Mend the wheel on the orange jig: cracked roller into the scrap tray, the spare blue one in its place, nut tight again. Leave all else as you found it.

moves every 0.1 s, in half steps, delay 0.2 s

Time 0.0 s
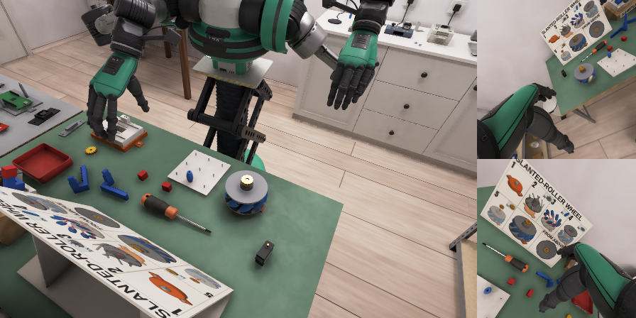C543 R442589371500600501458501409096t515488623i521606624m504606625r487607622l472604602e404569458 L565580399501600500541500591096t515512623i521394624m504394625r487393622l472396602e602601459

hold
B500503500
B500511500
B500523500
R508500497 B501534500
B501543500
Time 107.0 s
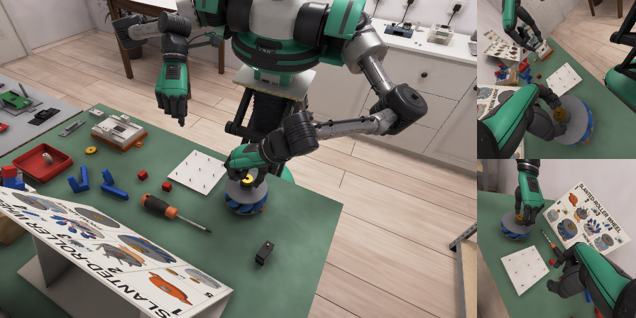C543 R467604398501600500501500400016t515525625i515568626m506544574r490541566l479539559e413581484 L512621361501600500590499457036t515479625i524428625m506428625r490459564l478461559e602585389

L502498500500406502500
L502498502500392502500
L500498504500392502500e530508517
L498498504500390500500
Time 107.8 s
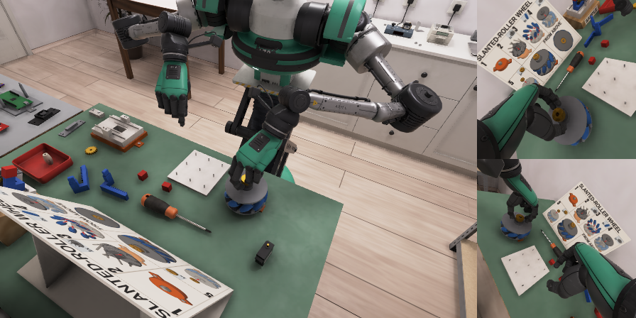C543 R467604398501600500501500400016t515525625i515568626m506544574r490541566l479539559e413581484 L512622361500600500559500581031t515476625i524430625m506430625r490459566l478461559e610588393

L498498498500424498500t500500499i500505500m500505500
L500498500500456498500i500505500m500499500
L500500500500482498500t501500500i500505500m500499500
Li500501500m500502499
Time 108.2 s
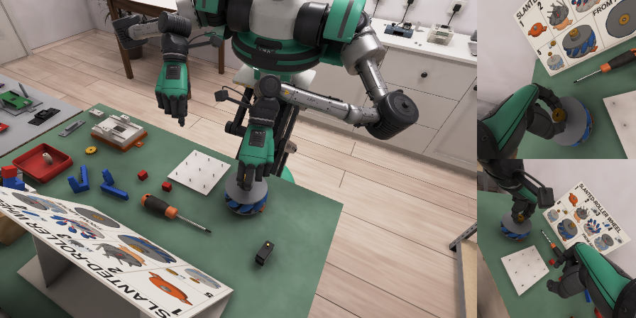C543 R467604398501600500501500400016t515525625i515568626m506544574r490541566l479539559e413581484 L511621361499600500509500600026t514475624i524436626m506433626r490459566l478461559e598592390

Lt501493499i499503499m500505499r500500499
Lt501489497i499504498m500506498r500500497l501500497
Lt501488497i499505498m500506498
L502500502500512498500t501486497i499506498m500507498r500500497
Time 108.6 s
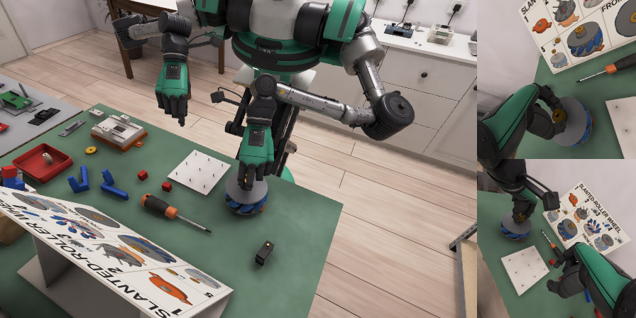C543 R467604398501600500501500400016t515525625i515568626m506544574r490541566l479539559e413581484 L511621361500600499508501600023t515474624i524437625m506434625r490459564l479461558e597592390

L502500502500534498500r500500497l501499498e532486500
L502500502500562500500t500487497l501499498
L502500502502590500500t499485496i499508498m499508497r500500497l500500498
L502500500502608500500t500483495m499509497l500500498
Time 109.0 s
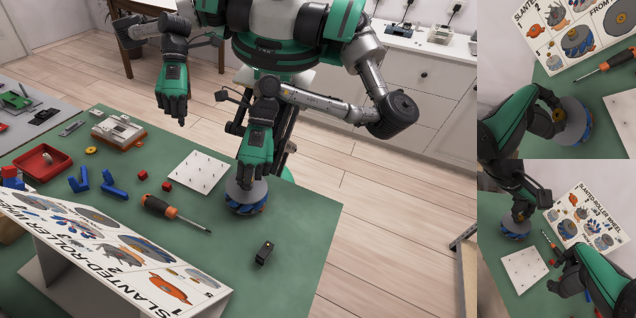C543 R467604398501600500501500400016t515525625i515568626m506544574r490541566l479539559e413581483 L511621361501600499530500595022t516473624i523437625m507434625r490459561l479460555e602590391

L502500500500614502500t500482494i499510497m499510496r500499497l500500498
L502500498500612502500i499509497l500499498
L502500498500610502500
L502500496500610502500t499482494r499499498l500499499
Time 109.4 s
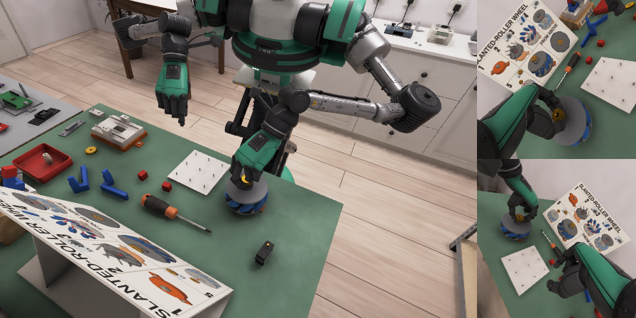C543 R467604398501600500501500400016t515525625i515568626m506544574r490541566l479539559e413581483 L512622361502600500588499548021t516473624i524438625m506435625r490459558l479460552e613587393

L502500496500612502500
L499502494500614500500
L500502496500614500500
L498502496500614500500
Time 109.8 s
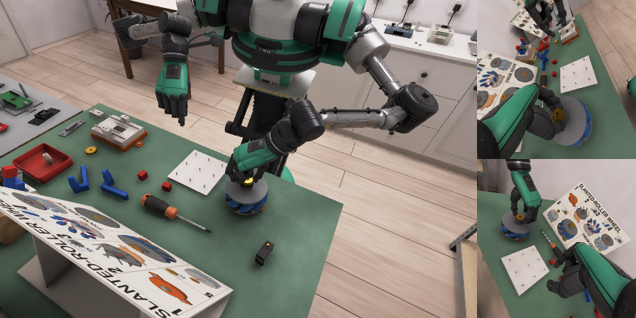C543 R467604398500600500501500400016t515525625i515568626m506544574r490541566l479539559e413581483 L512621361501600499596499471021t516473624i524438625m506435625r490458556l478459551e605587390

L498502496500616500500e393478476
L498502496502608498500t498489497i499505498m500505498
L498502496500590498500t499498500i500501500m500501500
L496502498500554498500t500501500i500499500m500499500
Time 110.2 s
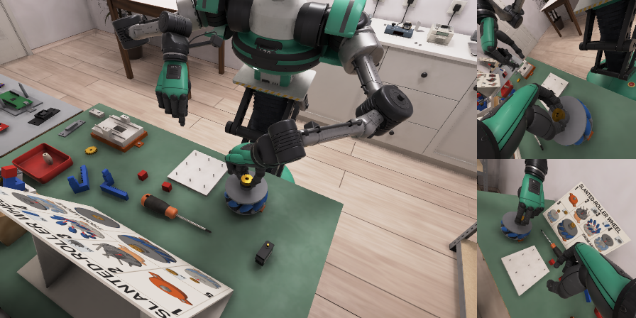C543 R467604398500600500501500400016t515525625i515568626m506544574r490541566l479539559e413581483 L512621361500600499547500412022t516473624i524437625m506435625r490458556l478459551e586584386

L498502498500502500500t499502500i500499500m500499500
L498502498500462500500t499502500i500499500m500498500
L500500500500452500500t499502500i500498500m500497500
L500498500500458500500t499504500i499493500m500495500r500501502l500501502
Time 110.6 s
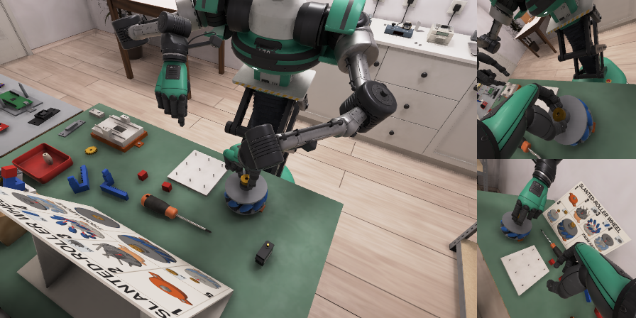C543 R467604398501600500501500400016t515525625i515568626m506544574r490541566l479539559e413581483 L512622361500600500538500408027t517476624i525434625m506433625r490458556l478459551e582584385

L500498500500462500500t499503500i499493500r500501504l501503503
L500498500500462502500t499501500i499495500l500501505e541502503
L500500500500462502500i500499500r500501506l500500503
L502500500500464502500m501499500l500500502
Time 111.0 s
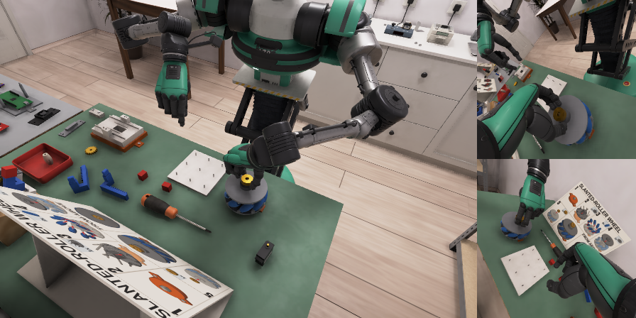C543 R467604398501600500501500400016t515525625i515568626m506544574r490541566l479539559e413581484 L511622361500600500563499422036t516479624i524427625m506428625r490459560l478461555e590585386

L502500502500464500500r500500505l501500502
L500498502500462500500r500500502
L500498500500462500500r500500502l501500502
L500500500500462502500l500500502
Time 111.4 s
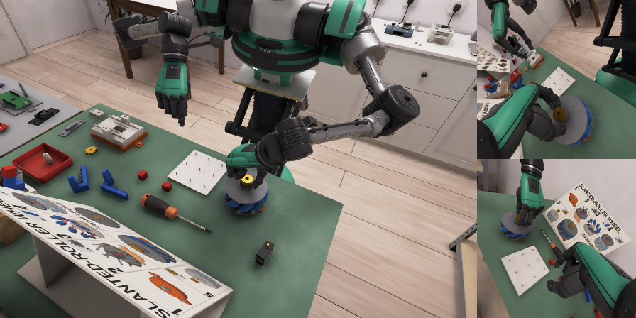C543 R467604398501600500501500400016t515525625i515568626m506544574r490541566l479539559e413581484 L512621361501600500581499442036t515478624i524428625m507428625r490460565l479461558e597586388

L500500500500464502500
L500500502500452500500
L502500500500424500500
L502498502500400500500e563486519
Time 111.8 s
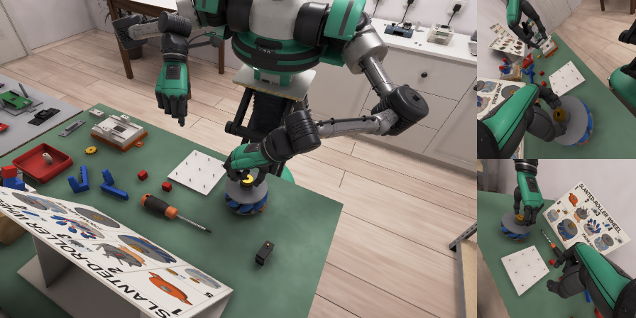C543 R467604398501600500501500400016t515525625i515568626m506544574r490541566l479539559e413581484 L511622361501600500595499468036t515478624i524428625m507428625r490460566l478461559e604587390

L500498502500392502500
L498496502498392502500
L498500502500390502500
L498500502500388500500t500497500i500504500m500503500
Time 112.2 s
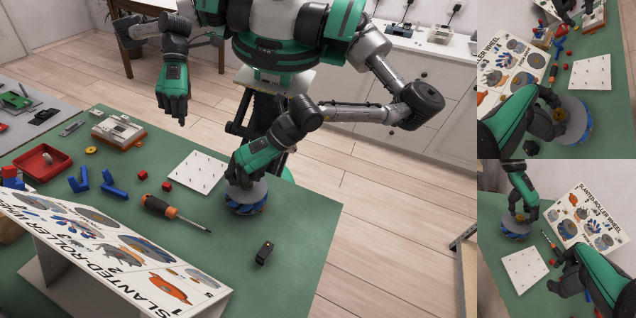C543 R467604398501600500501500400016t515525625i515568626m506544574r490541566l479539559e413581484 L512622361501600500592499539036t515478624i524428625m507428625r490460566l478461560e614585393

L498500500500386500500t500496500i500505500m500505500
L498498500498390500500t500496500i500505500
L498498500498408498500t500497500i500505500m500505500e428516482
L500500500500434498500t500497500i500505500m500505500
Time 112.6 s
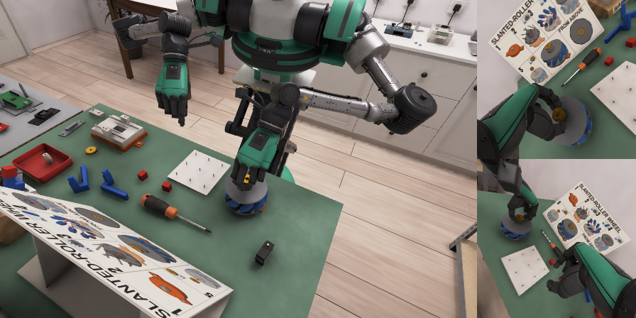C543 R467604398501600500501500400016t515525625i515568626m506544574r490541566l479539559e413581483 L512622361499600500538500593028t515475624i524432625m507432625r490460566l478461560e605589391

L500500500500466498500t500501500i500505500m499500500
Lt500501500i499506500
L502500502500498496500t501494499i499502499m500504499r500500499
Lt501486497i499505498m500508498r500500497l501500497
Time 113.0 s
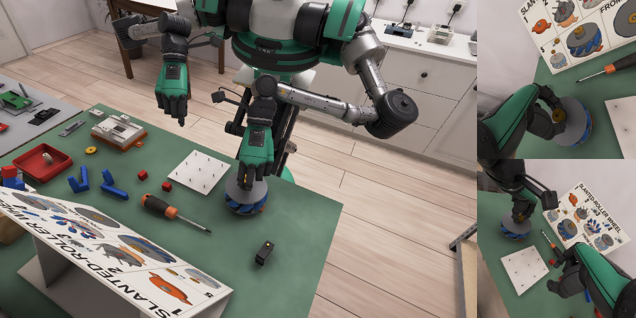C543 R467604398501600500501500400016t515525625i515568626m506544574r490541566l479539559e413581483 L511621361499600499508501600026t515476624i524437626m506433625r490460566l478461560e598590389

Lt501484496i498507497m500509497
L502500500502508500500t501487497m500507498r500500497
L502500502502530500500r500500497l501499498
L502500502500556500500t500486496m500508497r500500497l501499498
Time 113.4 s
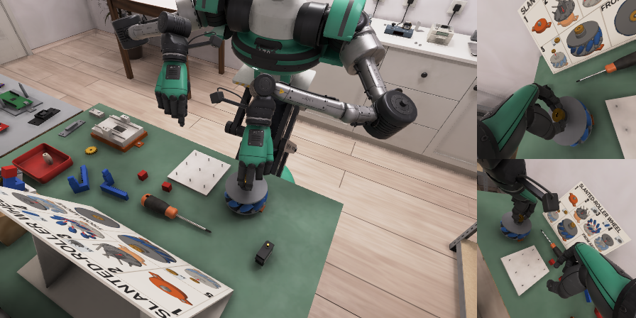C543 R467604398501600500501500400016t515525625i515568626m506544574r490541566l479539559e413581484 L511622361500600499510500600023t515473624i523437625m506434625r490460563l479461557e598590389

L502500502500584500500t500484495i499509497r500500497l500500498
L502500502500604500500t500482495i499510497m499509496r500500497l500500498
L502500502500614502500l500500498
L502500500500614502500t500482495r500499497l500499498
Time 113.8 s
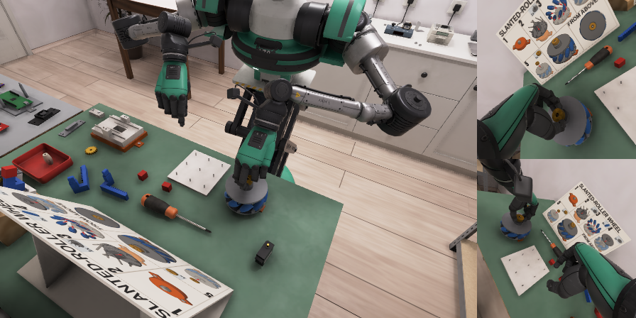C543 R467604398501600500501500400016t515525625i515568626m506544574r490541566l479539559e413581484 L511622361501600500559499581022t516473624i524437625m506435625r490460560l479460554e609588392

L502500498500610502500l500499498
L502500496500610502500
L502500496500612500500
L499502494500614500500r500498499l500499499
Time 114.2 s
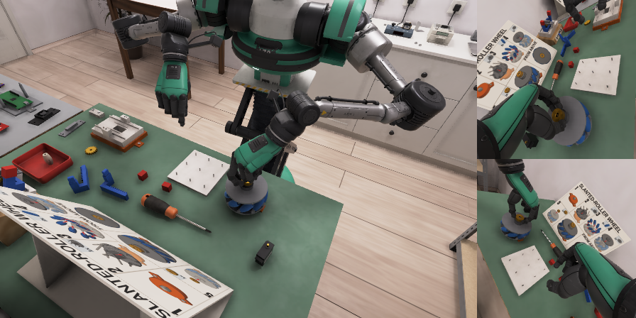C543 R467604398501600500501500400016t515525625i515568626m506544574r490541566l479539559e413581484 L512622361501600500599499515022t516473624i524437625m505435625r490459557l478459552e612585393

L498502496500614500500e418498473
L498502496502614500500
L498502496502614500500t498481494
L498502496502608500500t498487496i499506498m500506498
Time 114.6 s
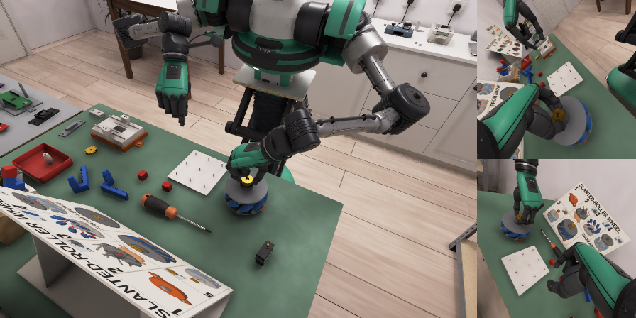C543 R467604398500600500501500400016t515525625i515568626m506544574r490541566l479539559e413581484 L512621361501600499580499440022t517473624i524437625m505436624r490458556l478458551e597585388

L496502498500576500500t499496499i500502499m500502499
L496502498500542498500t500501500i499500500m500499500
L498502500500526498500t499501500i500499500
L500500500500522500500t499502500i500499500m500498500
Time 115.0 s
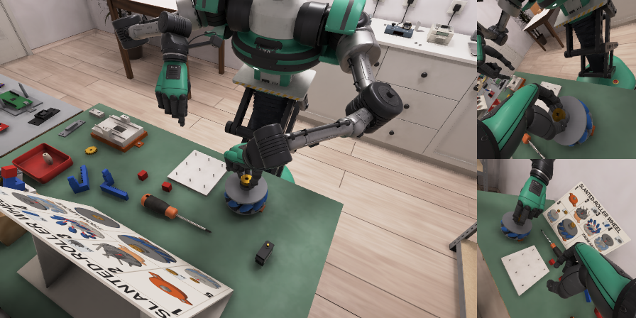C543 R467604398500600500501500400016t515525625i515568626m506544574r490541566l479539559e413581484 L512622361500600500536500407024t518474624i524436625m505435624r490457556l478458551e582583385

L500500498500522500500t499502500i500498500m500497500
L500500500498518500500t499505500i500493500m500495500r500501502l500501501
L500500500500502498500t499503500i499493500r500501504l500502504
L500498500500488500500t499501500m501497501l501503504
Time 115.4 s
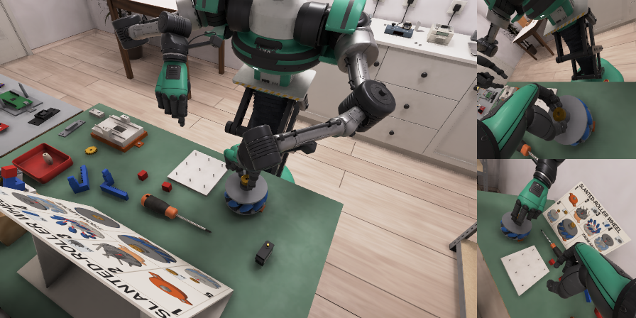C543 R467604398501600500501500400016t515525625i515568626m506544574r490541566l479539559e413581484 L512622361500600500522500402031t517477624i524432625m505431624r490458556l478458551e578582385

L500498500500480500500t499500500i500499500m501498501r500501506l501501505e520500498
L500500502500480500500t499500500
L500500500500478500500r500501505l500500503
L500500500500470502500r500500502
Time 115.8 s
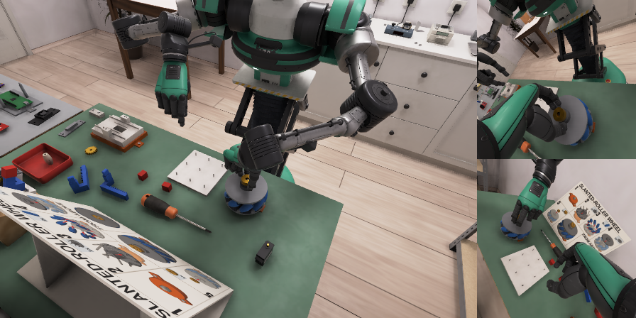C543 R467604398501600500501500400016t515525625i515568626m506544574r490541566l479539559e413581483 L512622361501600500533500405036t516479624i524427625m506428625r491459563l479461557e581582385

L500500500500440500500r500500502l500500502
L502500500500408500500
L502498502500390502500e609512520
L502498502498386502500
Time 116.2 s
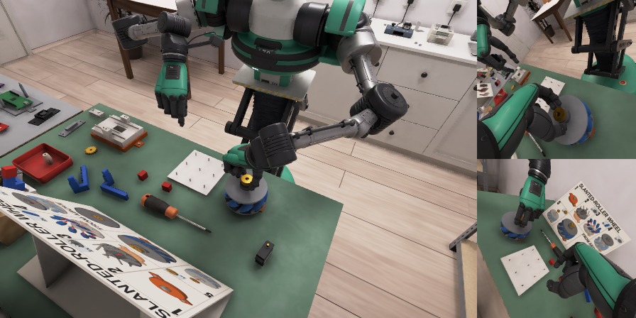C543 R467604398501600500501500400016t515525625i515568626m506544574r490541566l479539559e413581483 L511622361501600500567499426036t515479624i524428625m506428625r491460566l478461559e591585386

L500498502500386502500
L500498502500386504500
L500498502500388504500
L498498504498390502500e528510517
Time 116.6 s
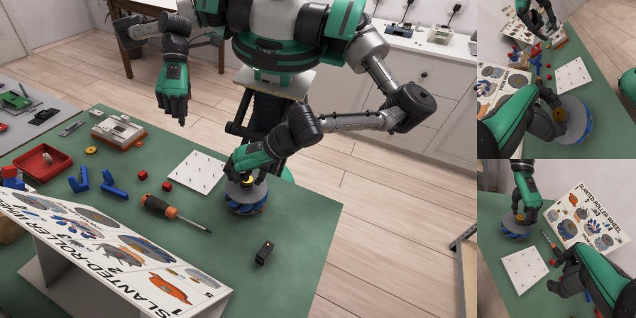C543 R467604398501600500501500400016t515525625i515568626m506544574r490541566l479539559e413581483 L512622361501600500600499497036t515479624i524428625m506428625r491460566l478461559e610585391

L498498502498390502500
L498498500498388500500t500498500i500503500m500503500
L498500500500388500500t500496500i500505500m500505500
L498498500498390500500t500496500i500505500m500505500
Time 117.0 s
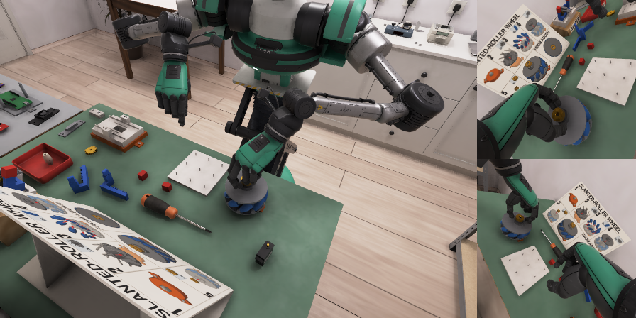C543 R467604398501600500501500400016t515525625i515568626m506544574r490541566l479539559e413581483 L512622361500600500565500576034t515478624i524429625m506430625r491460566l478461559e612587393

L498500500498406498500t500496500i500505500m500505500
L498498500498428498500t499496500i500505500m500501500
L500498500500458498500i500505500
Lt500502500i500505500
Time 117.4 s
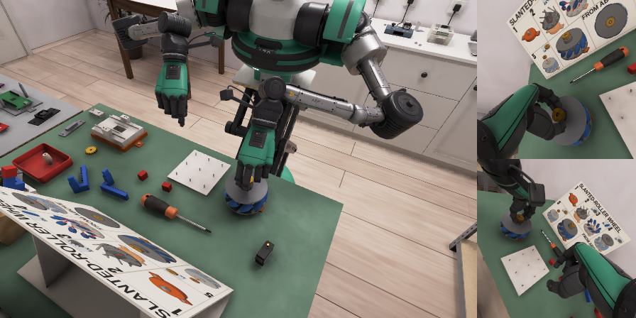C543 R467604398501600500501500400016t515525625i515568626m506544574r490541566l479539559e413581483 L511622361499600500515500599025t515474624i524435625m506432626r491460566l478461559e599592391

Lt501496499i499502499m500505498
L502500502500500498500t502487497i498505498m500508497r500500497l501500498
Lt502481495i498508497m499510497e500492496
Lt501486497i499507498m499508498r500500497l501500497
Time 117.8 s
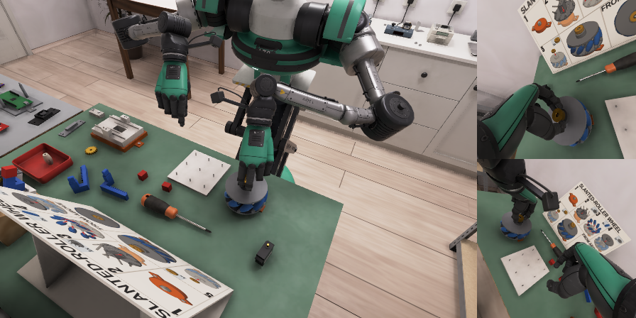C543 R467604398501600500501500400016t515525625i515568626m506544574r490541566l479539559e413581483 L512622361500600500508500600023t515473624i524437625m507433625r491460566l479461559e597593390

Li499508497m500508497r499500497
L500500500500504500500t501486496l500500498
L500500500500524500500t501485496m500509497r500500497l500500498
L502500500500550500500t501484495i498508498m499510497l500500498
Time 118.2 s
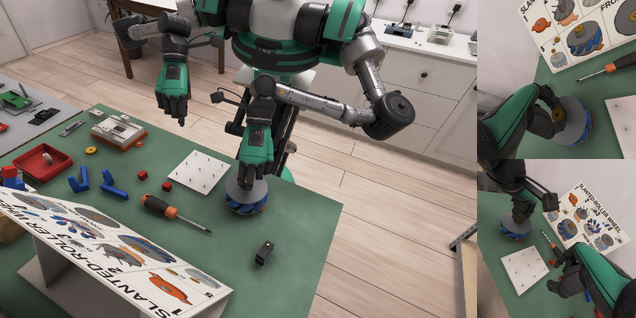C543 R467604398501600500501500400016t515525625i515568626m506544574r490541566l479539559e413581483 L511622361500600500509500600022t515472624i524437625m506434625r490460562l479461556e597592390

L502500500500580500500t501482494i498509497m499510496r500499497l500499498
L502500500500602500500t500482494l500499498
L502500500500612500500r500499498l500499498
L502500500500614502500r500499498l500499498
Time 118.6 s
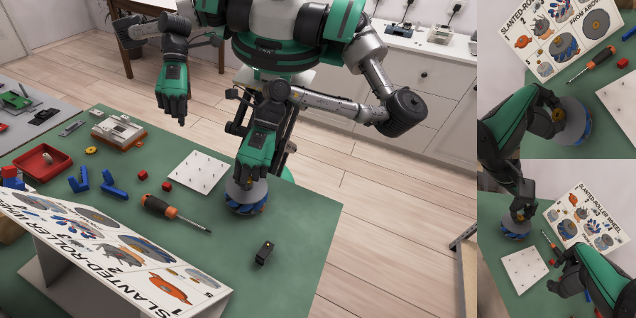C543 R467604398501600500501500400016t515525625i515568626m506544574r490541566l479539559e413581483 L511622361501600500556499583021t516472624i524437625m506434625r490459558l479460553e608589392

L502500498500612502500
L502500496500610502500
L501500494500610502500t499482495r499499499
L499500494500612502500
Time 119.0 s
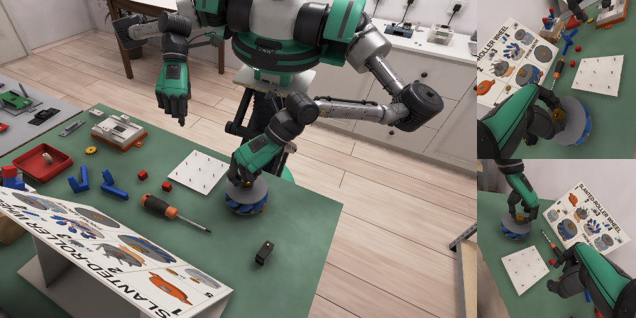C543 R467604398501600500501500400016t515525625i515568626m506544574r490541566l479539559e413581484 L512622361501600499600499509021t516472624i524437625m505435625r490458557l478459551e612587393

L499500494500614500500
L498502496500614500500t497481494i499508498m500508497
L498502496500616500500e394482474
L498502496500614498500t497485496i499507498m500507498
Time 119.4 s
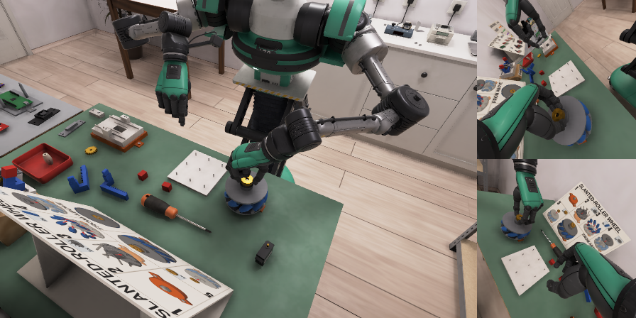C543 R467604398500600500501500400016t515525625i515568626m506544574r490541566l479539559e413581483 L512622361500600499582499443021t517472624i524437625m506435625r490458556l478459551e598587388

L496502498500598498500t499494499i499503499m500503499
L496502498502572498500t500501500i499500500m500500499
L496502498500522498500t500501500i500499500m500499500
L498502498500474500500t499502500i500498500m500498500
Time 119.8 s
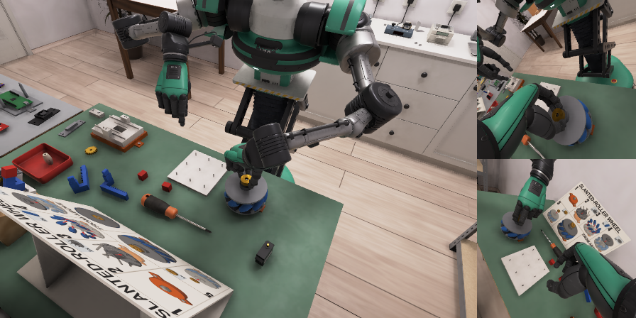C543 R467604398500600500501500400016t515525625i515568626m506544574r490541566l479539559e413581483 L512622361500600500526500403024t518474624i524436625m506434625r490458556l478459551e580583385

L500502500500454500500i500498499m500497500
L500500500500456500500t499504500i500495500m500495500r500500501l500500501e545508503
L500498500500460500500i499494500r500500503l500500503
L500498500500462500500r500501503l500501503
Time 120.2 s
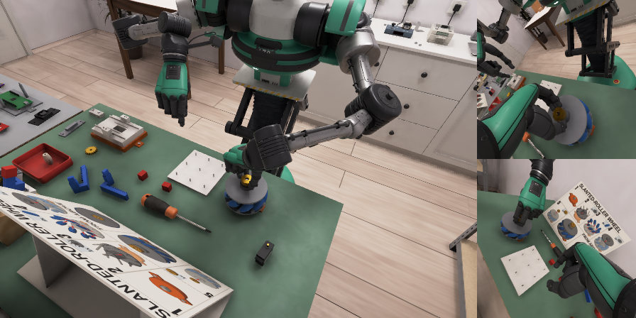C543 R467604398501600500501500400016t515525625i515568626m506544574r490541566l479539559e413581484 L511622361500600499549499413030t517476624i524432625m506430625r490458556l478459551e585585386

L500500500500462502500t499501500i500498500r500502507l501502505
L502500502500462502500l501501503
L502498502500462502500r500500504l500500503
L500500502500464500500r500500502l500500502
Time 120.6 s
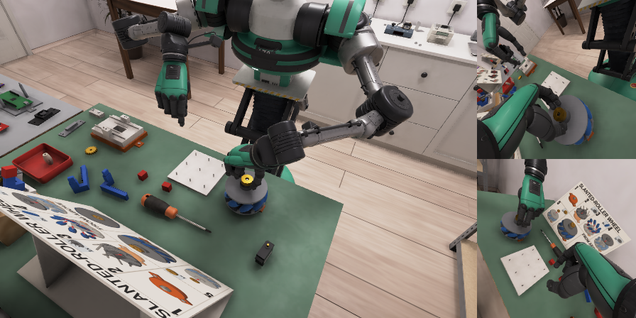C543 R467604398501600500501500400016t515525625i515568626m506544574r490541566l479539559e413581483 L512622361500600499571499429036t516479624i524428625m506428625r490460563l478460556e593586387

L500500500500464500500r500500502
L500500500500462502500
L500498500500462502500l501500501e535496508
L500500500500460500500
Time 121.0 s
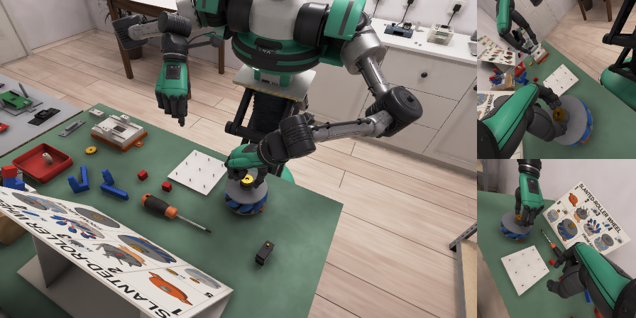C543 R467604398501600500501500400016t515525625i515568626m506544574r490541566l479539559e413581483 L512622361500600500587499451036t515479624i524428625m506428625r490460566l478460558e600587389

L502500500500436500500
L500500502500408500500l500501501
L500498502500394502500
L500498504500392502500
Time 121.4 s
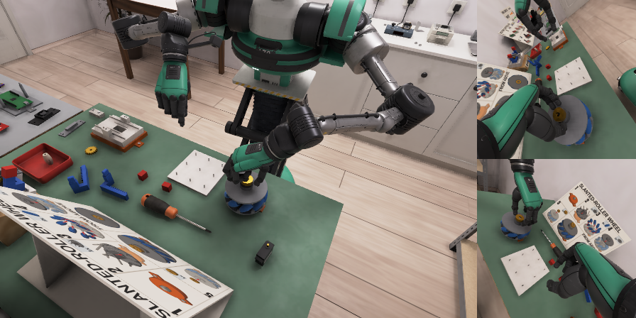C543 R467604398501600500501500400016t515525625i515568626m506544574r490541566l479539559e413581483 L512622361501600500600499494036t515479624i524428625m506428625r490460566l479461559e609586392

L500498504500390502500
L498498502498388500500t500498500i500501500m501501500
L498500500500386500500t500495500i500504500m501504500
L498500498500388500500e433518481
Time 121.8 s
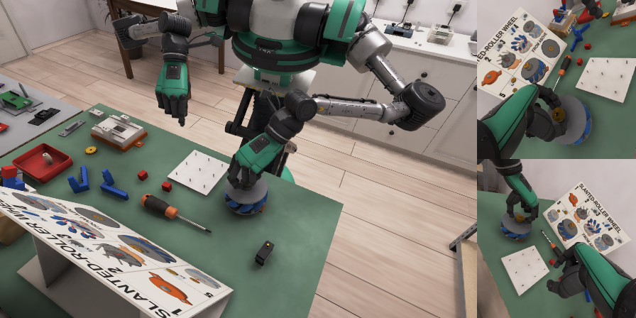C543 R467604398501600500501500400016t515525625i515568626m506544574r490541566l479539559e413581483 L512622361500600500569500573034t515478624i524428625m506429625r490460566l478461560e613587393

L498498500498402498500t499496500i500504500m500504500
L498498500498422498500t499496500i500504500m500504500
L500500500500452498500t500496500i500504500m500501500
L502500500t500501500i500504500m500499500
